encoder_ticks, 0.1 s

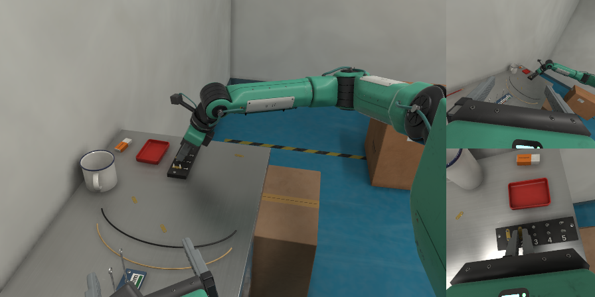R joints 21 69 -23 100 -122 68 30, 601 -545 36, 47 -7 -88, -17 -99 -1, 9. L joints 43 34 -22 120 -96 58 -6, 566 79 329, 36 -91 -19, -91 -39 12, 110. Torso joints 584. Camera 457 423 759, 2 -81 -59, -100 -3 0
2291,2833,1785,3183,655,2817,2385,9,2535,2435,1797,3417,961,2713,1977,110,584

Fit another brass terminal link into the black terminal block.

2287,2830,1784,3181,652,2812,2385,6,2535,2435,1797,3417,961,2713,1977,110,584
